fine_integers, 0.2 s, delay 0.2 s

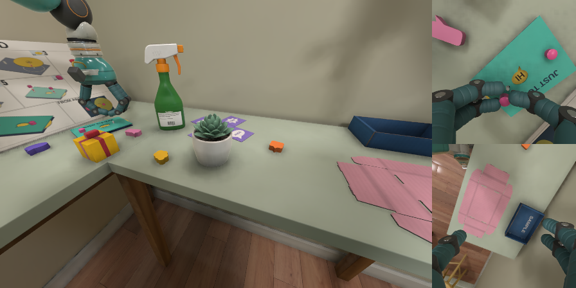R 364 -376 305, 0 0 -100, 100 3 0, 100, tips 0 -59 146, 12 58 146, -12 58 147. L 618 258 35, 0 0 -100, -3 100 0, 6, tips 0 14 129, 12 -8 130, -12 -11 131. Base. Head -6 31. Camera 184 -9 185, 85 -8 -52, -10 -100 0
36372,-37621,30496,21901,22524,11,10025,0,-5931,14565,1151,5821,14640,-1151,5788,14666,61806,25798,3520,531,-31375,-47,596,0,1381,12922,1151,-753,12988,-1151,-1096,13068,0,0,0,-975,5490

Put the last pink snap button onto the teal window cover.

36366,-37623,30489,21902,22525,10,10053,0,-5923,14570,1151,5855,14635,-1151,5823,14661,61701,26086,2608,534,-31382,-54,359,0,1264,12859,1151,-749,12978,-1151,-857,12973,0,4,0,-968,5489
